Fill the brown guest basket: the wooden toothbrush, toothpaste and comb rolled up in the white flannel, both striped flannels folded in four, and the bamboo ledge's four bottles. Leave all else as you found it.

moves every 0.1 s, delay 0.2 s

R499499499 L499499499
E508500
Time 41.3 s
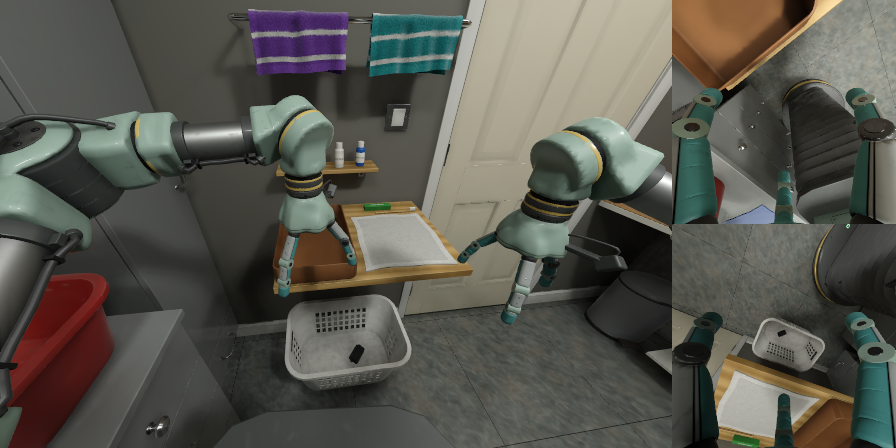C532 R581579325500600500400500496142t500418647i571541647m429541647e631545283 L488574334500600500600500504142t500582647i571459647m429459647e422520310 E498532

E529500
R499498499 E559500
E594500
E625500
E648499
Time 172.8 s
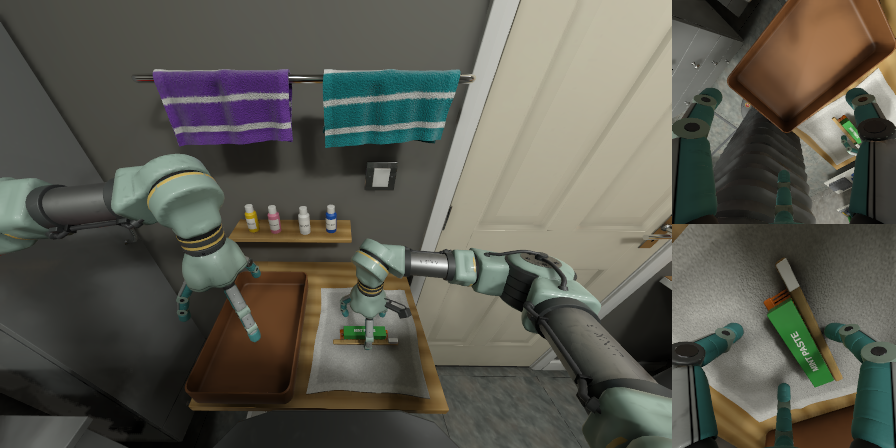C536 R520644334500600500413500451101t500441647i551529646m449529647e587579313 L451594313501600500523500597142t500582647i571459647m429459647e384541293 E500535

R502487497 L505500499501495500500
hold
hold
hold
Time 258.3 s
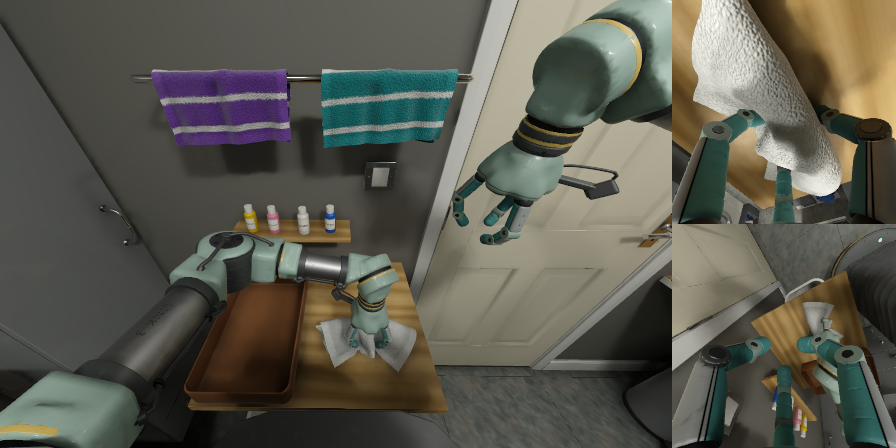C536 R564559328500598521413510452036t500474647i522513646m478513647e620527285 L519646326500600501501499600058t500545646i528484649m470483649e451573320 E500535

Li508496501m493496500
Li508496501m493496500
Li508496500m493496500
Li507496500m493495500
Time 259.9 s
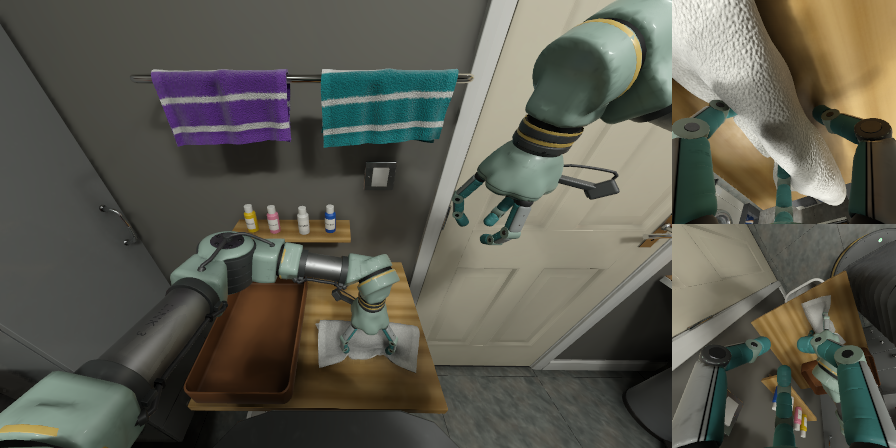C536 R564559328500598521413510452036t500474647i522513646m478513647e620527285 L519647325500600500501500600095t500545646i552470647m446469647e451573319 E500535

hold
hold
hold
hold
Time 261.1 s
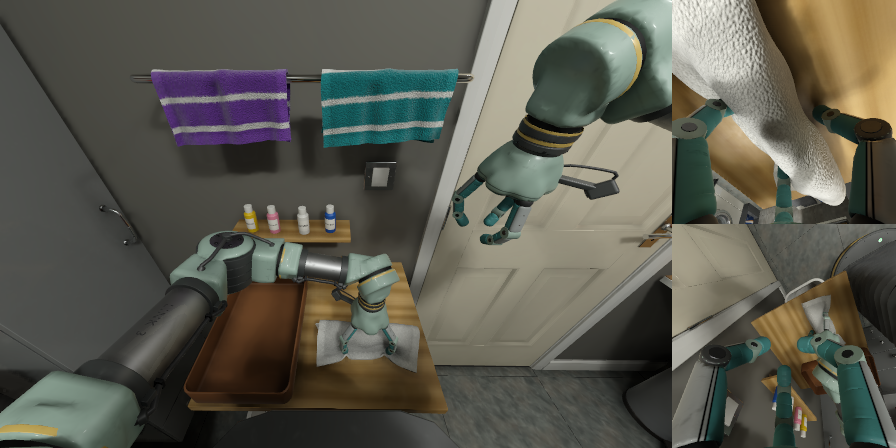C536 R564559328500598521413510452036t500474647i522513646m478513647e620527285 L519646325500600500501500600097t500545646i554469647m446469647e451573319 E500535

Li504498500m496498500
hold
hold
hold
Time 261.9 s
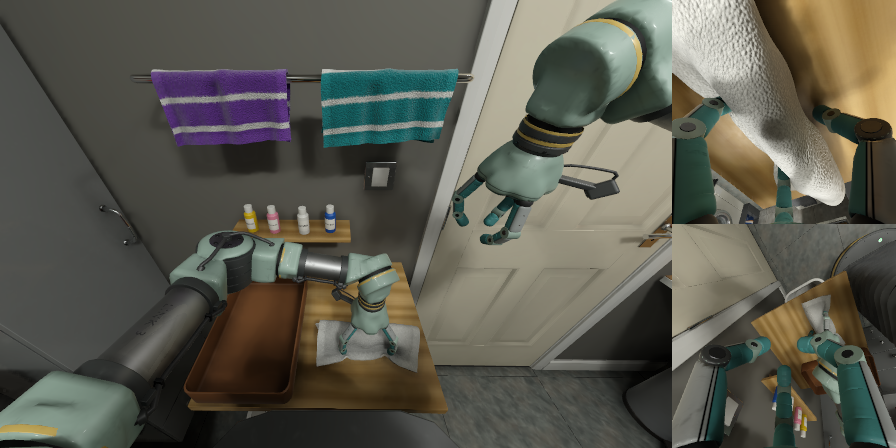C536 R564559328500598521413510452036t500474647i522513646m478513647e620527285 L519646325500600500501500600103t500545646i558467647m442467647e451573319 E500535

hold
Lt500493501
Lt500497503
Lt500497503
Lt500496502
Lt500493501
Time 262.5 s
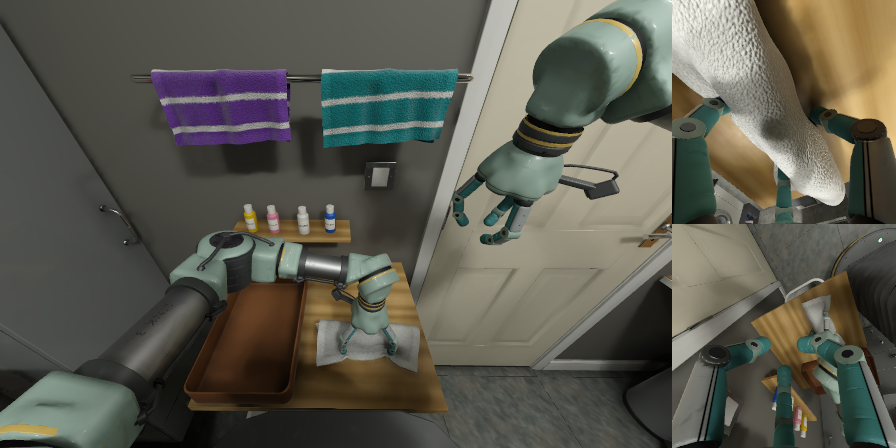C536 R564559328500598521413510452036t500474647i522513646m478513647e620527285 L519646325500600500501500600100t500541648i558467647m442467647e451573319 E500535

Lt500492500
Lt500491500
Lt500491500
Lt500491499
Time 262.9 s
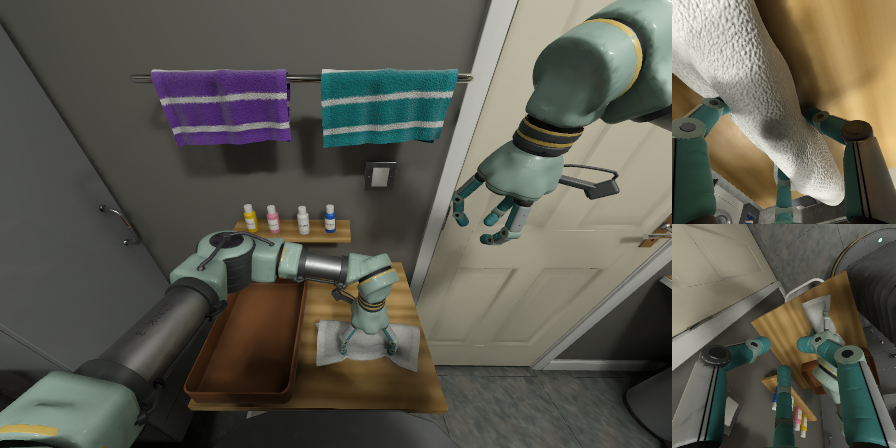C536 R564559328500598521413510452036t500474647i522513646m478513647e620527285 L519646325500600500501500600096t500535650i558467647m442467647e451573319 E500535

Lt500490499
Lt500490498
Lt500490498
Lt500489497
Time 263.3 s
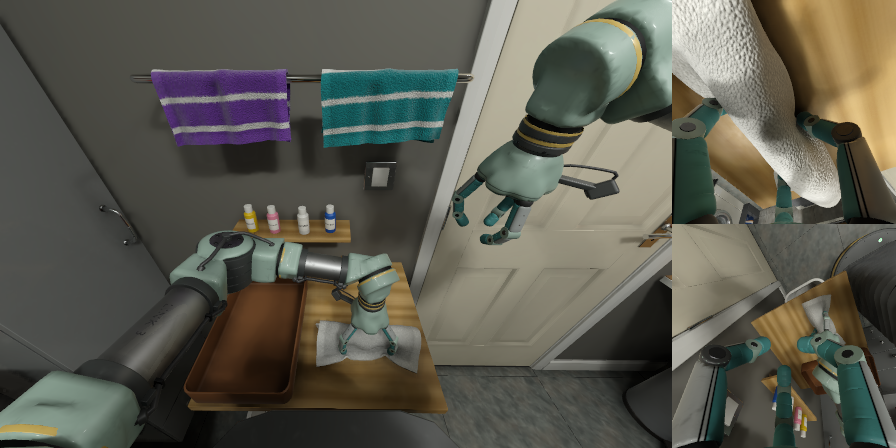C536 R564559328500598521413510452036t500474647i522513646m478513647e620527285 L519646325500600500501500600089t500524649i558467647m442467647e451573319 E500535

Lt500490497
Lt500490497
Lt500490496
Lt500490496
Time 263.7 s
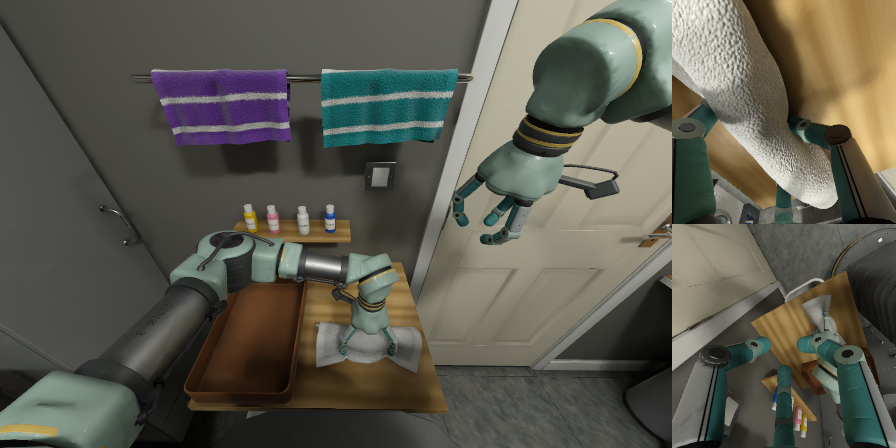C536 R564559328500598521413510452036t500474647i522513646m478513647e620527285 L519646325500600500501500600084t500514647i558466647m441465647e451573319 E500535

Lt500489496
Lt500490496
hold
hold
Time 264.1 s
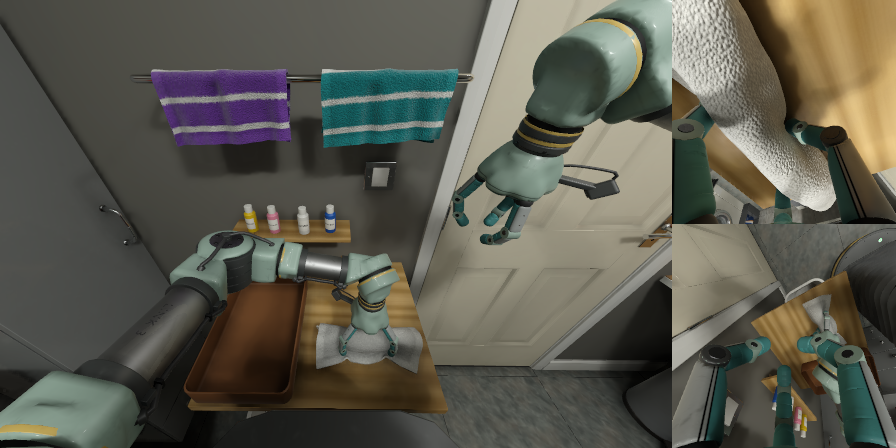C536 R564559328500598521413510452036t500474647i522513646m478513647e620527285 L519646325500600500501500600083t500510647i559463646m441463646e451573319 E500535

hold
L499498499
L499496499
L499493499
L499489499
L499485499500501500500
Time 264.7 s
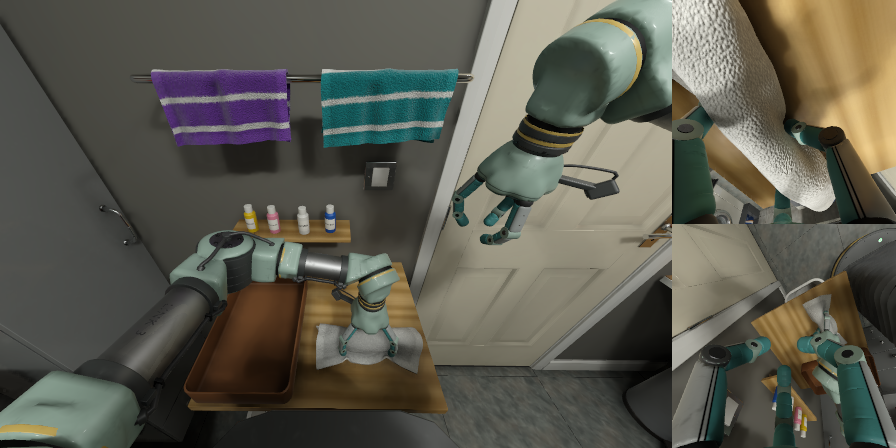C536 R564559328500598521413510452036t500474647i522513646m478513647e620527285 L519646325500600500501500600083t500509647i559463646m441462646e451573319 E500535

L498480499500502500500
L497475499500503500500
L495471499500504500500
L494467499500504500500t500491495
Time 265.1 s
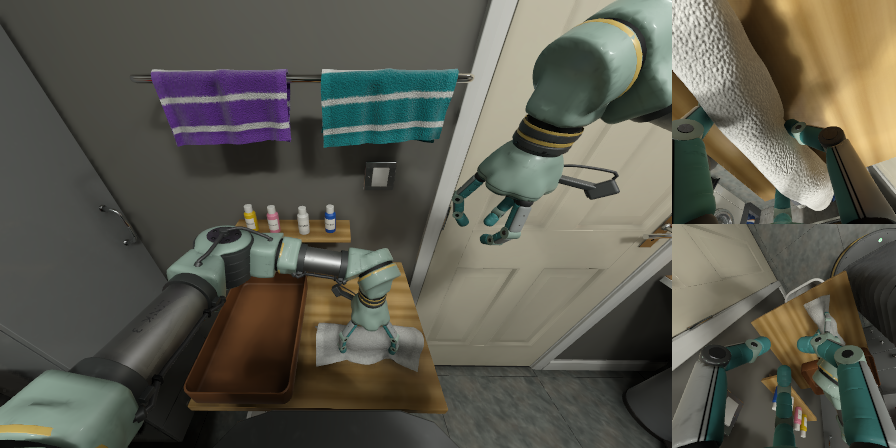C536 R564559328500598521413510452036t500474647i522513646m478513647e620527285 L519642325500600500502500600082t500508646i559463646m441463646e450570320 E500535

L493466498500504500500t500488493
L494469499500503500500t500489494
L495474498500503500500
L496483499
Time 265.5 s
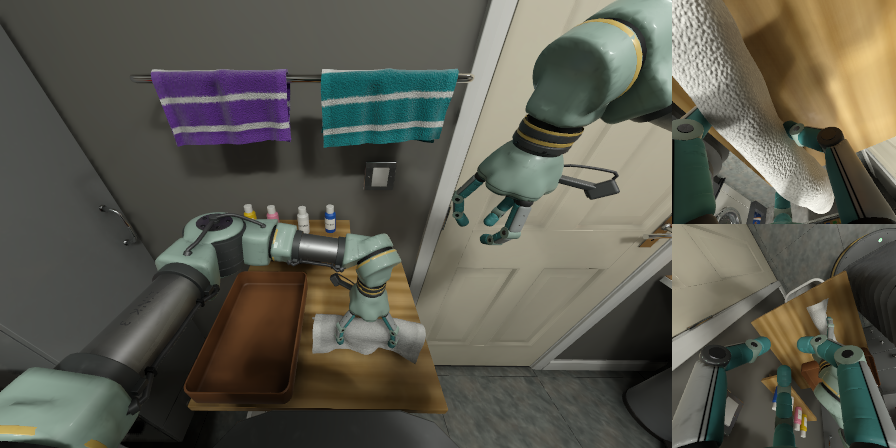C536 R564559328500598521413510452036t500474647i522513646m478513647e620527285 L518633325500600501506499600081t500506645i559463646m441462646e449564320 E500535

hold
hold
hold
hold
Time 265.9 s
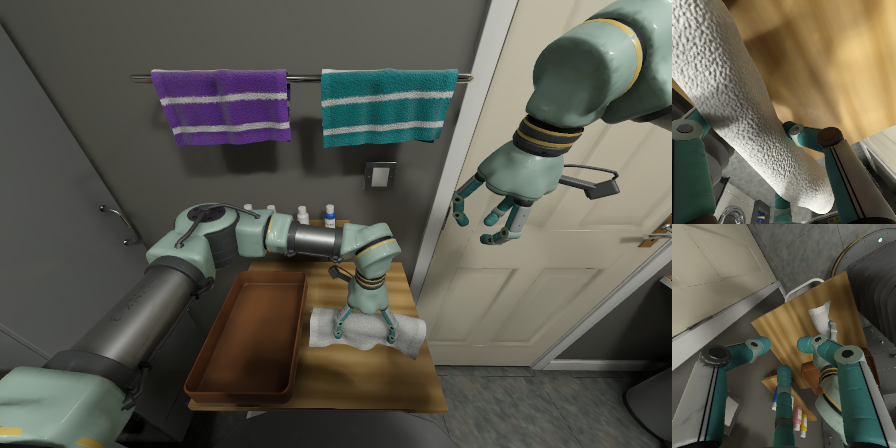C536 R564559328500598521413510452036t500474647i522513646m478513647e620527285 L517628325500600501508499600081t500505645i559462646m441462646e447559321 E500535

hold
hold
hold
hold
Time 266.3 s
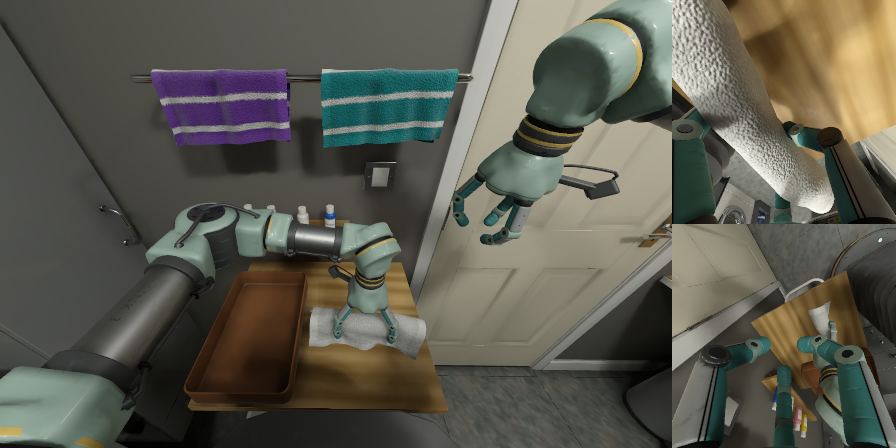C536 R564559328500598521413510452036t500474647i522513646m478513647e620527284 L517628325500600501508499600081t500505645i559462646m441462646e447559321 E500535

hold
hold
hold
hold
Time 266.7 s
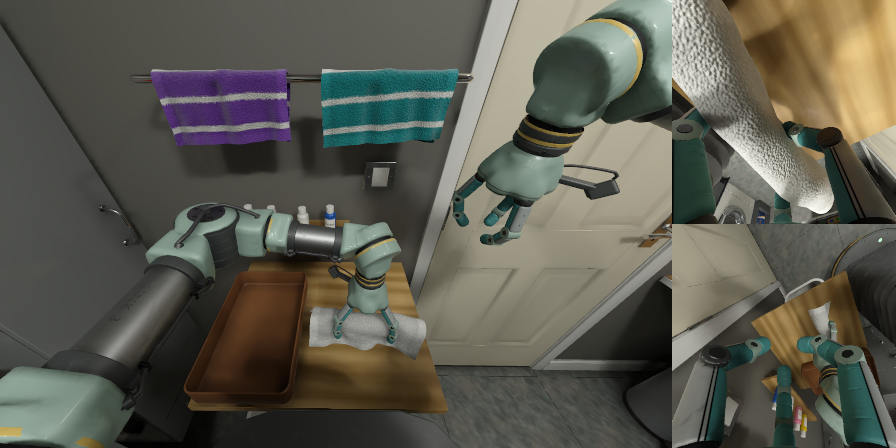C536 R564559328500598521413510452036t500474647i522513646m478513647e620527285 L517628325500600501508499600081t500505645i559462646m441462646e447559321 E500535

hold
hold
hold
hold
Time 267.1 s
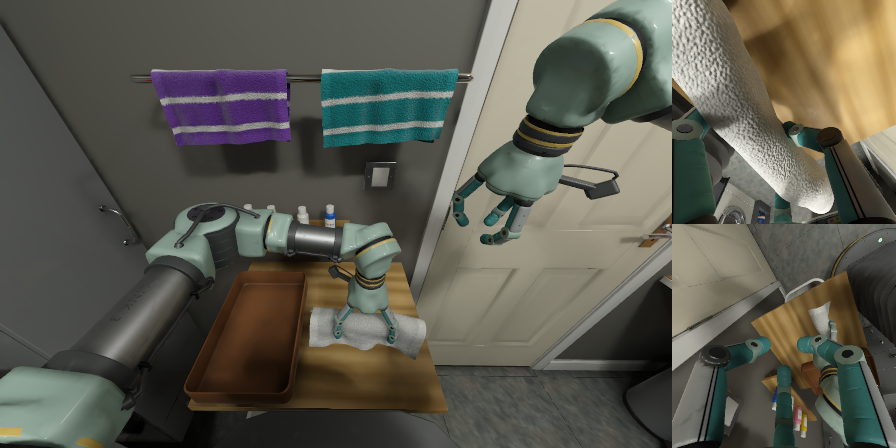C536 R564559328500598521413510452036t500474647i522513646m478513647e620527285 L517628325500600501508499600081t500505645i559462646m441462646e447559321 E500535

hold
hold
hold
hold
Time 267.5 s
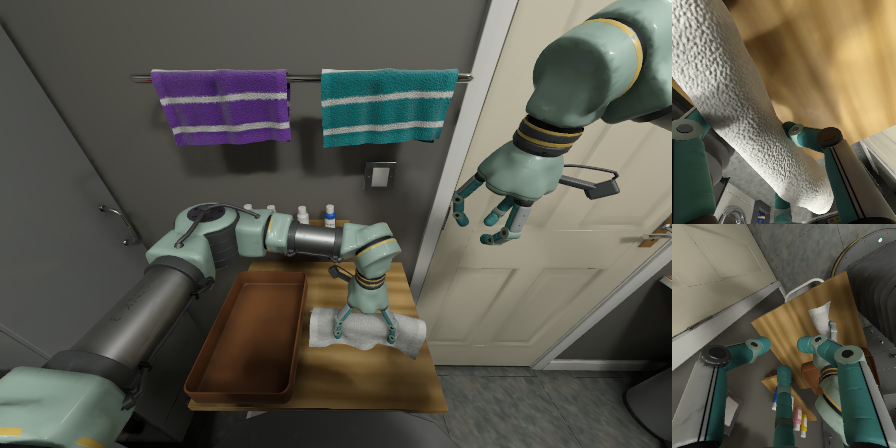C536 R564559328500598521413510452036t500474647i522513646m478513647e620527285 L517628325500600501508500600081t500505645i560462646m441462646e447559321 E500535

hold
hold
hold
hold
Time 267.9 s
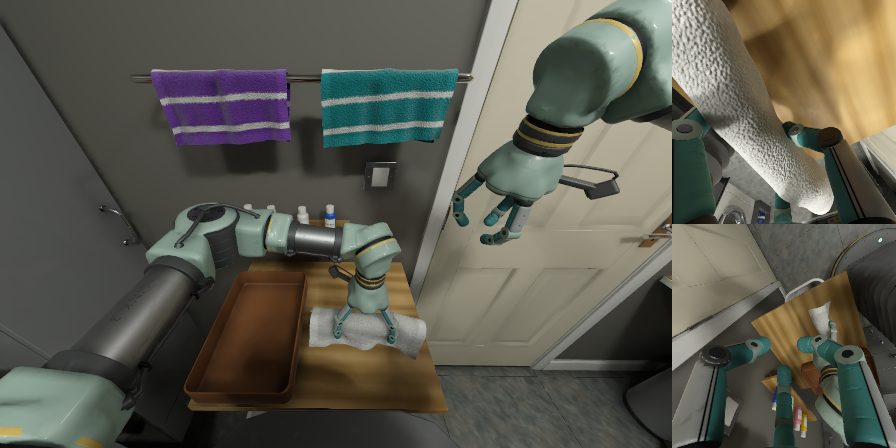C536 R564559328500598521413510452036t500474647i522513646m478513647e620527285 L517628325500600501508500600081t500505645i560462646m440462646e447559321 E500535

hold
hold
hold
hold
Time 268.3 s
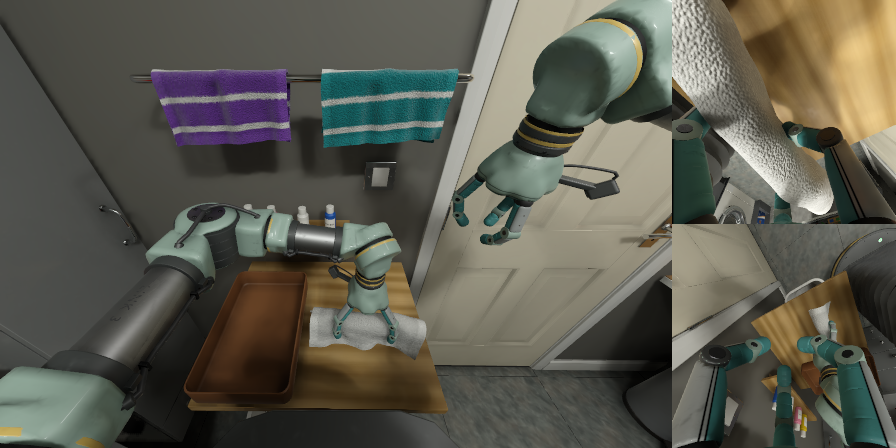C536 R564559328500598521413510452036t500474647i522513646m478513647e620527285 L517628325500600501508499600081t500505645i560462646m440462646e447559321 E500535

hold
hold
hold
hold
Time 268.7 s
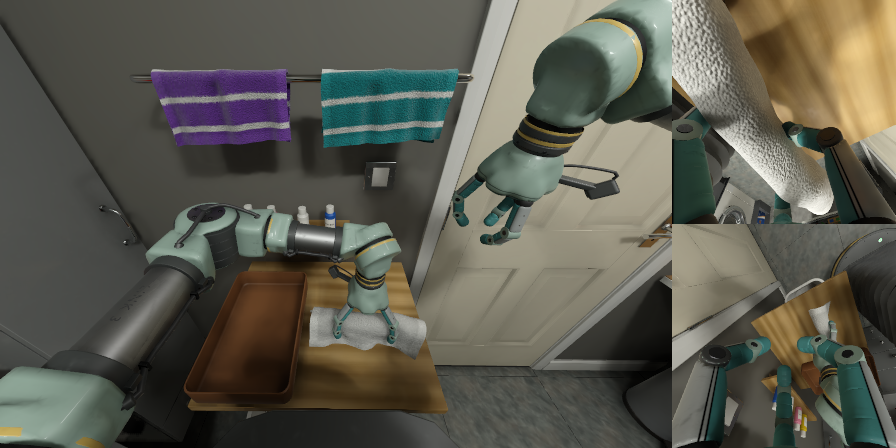C536 R564559328500598521413510452036t500474647i522513646m478513647e620527285 L517628325500600501508499600081t500505645i560462646m441462646e447559321 E500535

hold
hold
hold
hold
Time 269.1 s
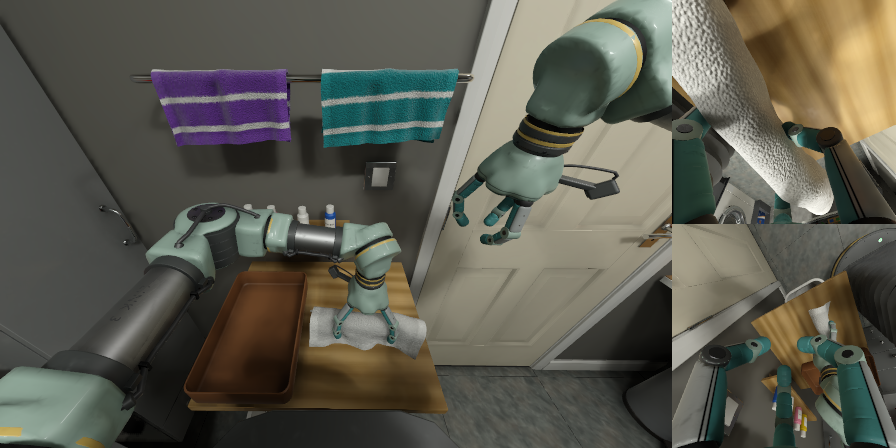C536 R564559328500598521413510452036t500474647i522513646m478513647e620527285 L517628325500600501508499600081t500505644i560462646m440462646e447559321 E500535

hold
hold
hold
hold
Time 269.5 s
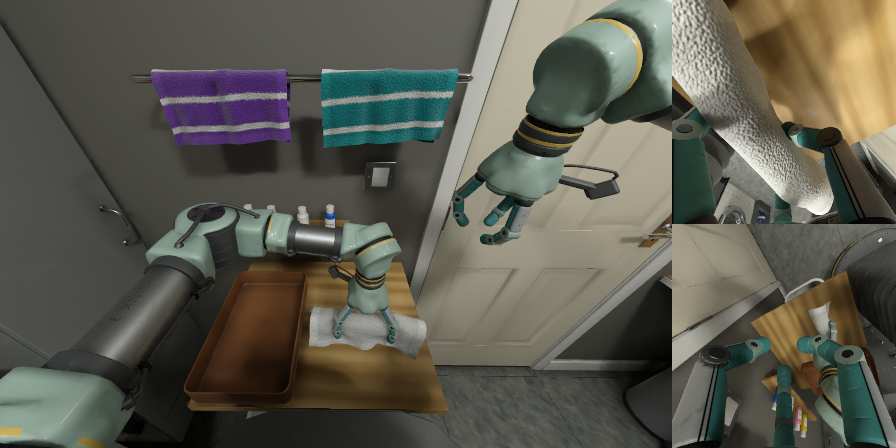C536 R564559328500598521413510452036t500474647i522513646m478513647e620527285 L517628325500600501508499600081t500504644i560462646m440462646e447559321 E500535

hold
hold
hold
hold
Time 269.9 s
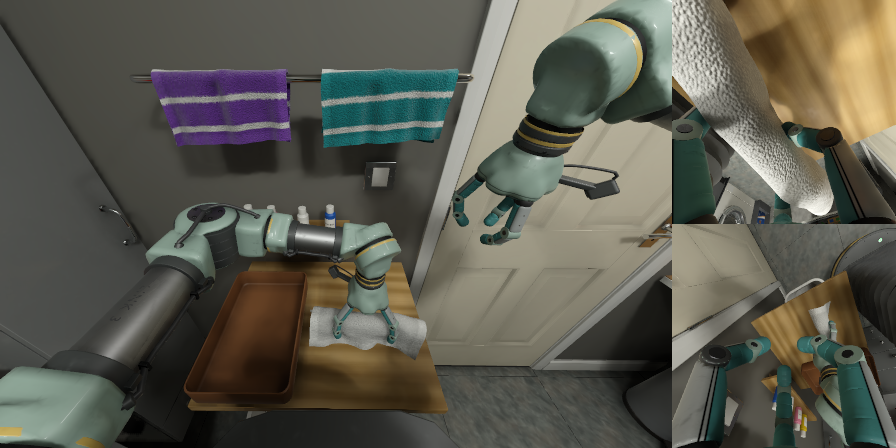C536 R564559328500598521413510452036t500474647i522513646m478513647e620527285 L517628325500600501508499600081t500504644i560462646m440462646e447559321 E500535

hold
hold
hold
hold
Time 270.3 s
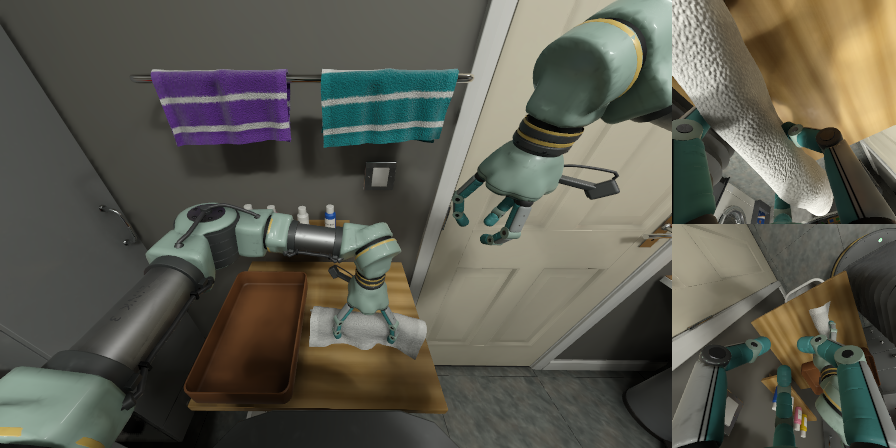C536 R564559328500598521413510452036t500474647i522513646m478513647e620527285 L517628325500600501508499600081t500504644i560462646m440462646e447559321 E500535

hold
hold
hold
hold
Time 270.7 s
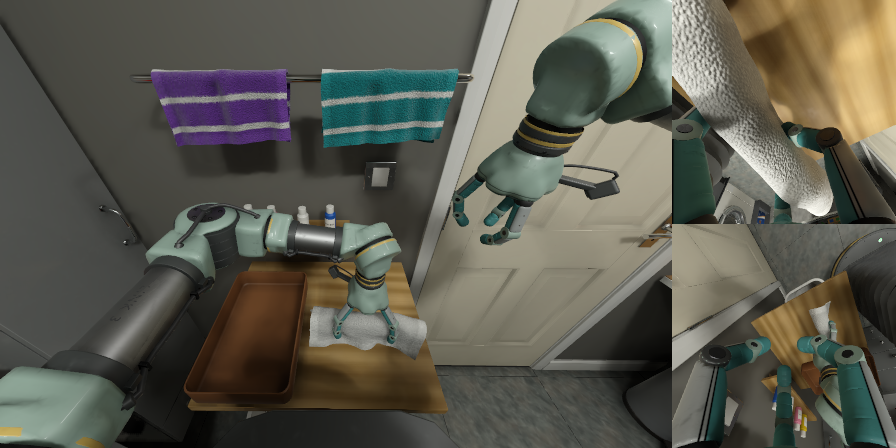C536 R564559328500598521413510452036t500474647i522513646m478513647e620527285 L517628325500600501508499600081t500504644i560462646m440462646e447559321 E500535

hold
hold
hold
hold
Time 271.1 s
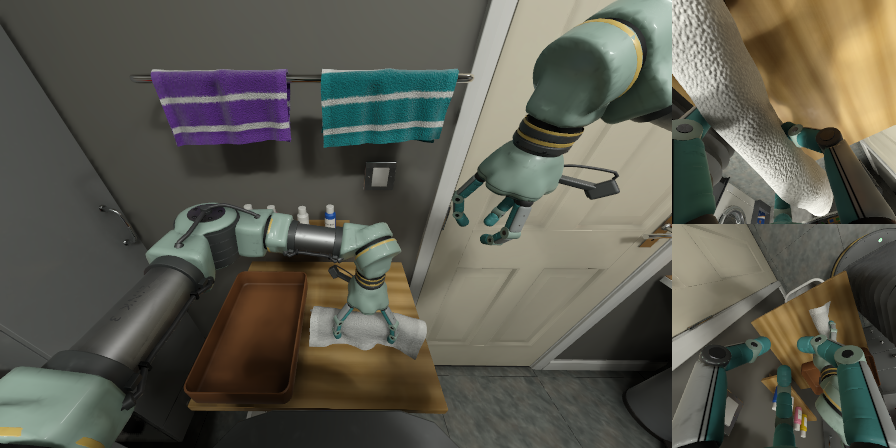C536 R564559328500598521413510452036t500474647i522513646m478513647e620527285 L517628325500600501508499600081t500504644i560462646m440462646e447559321 E500535

hold
hold
hold
hold
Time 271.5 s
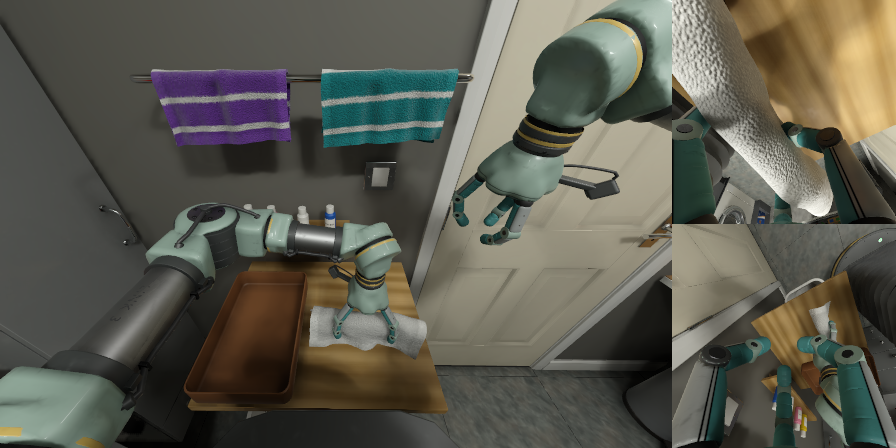C536 R564559328500598521413510452036t500474647i522513646m478513647e620527285 L517628325500600501508499600081t500504644i560462646m440462646e447559321 E500535

hold
hold
hold
hold
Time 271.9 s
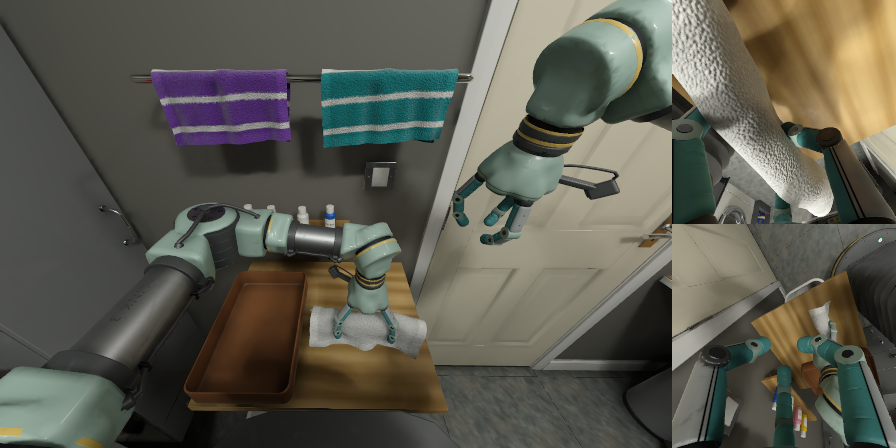C536 R564559328500598521413510452036t500474647i522513646m478513647e620527285 L517628325500600501508499600081t500504644i560462646m440462646e447559321 E500535

hold
hold
hold
hold
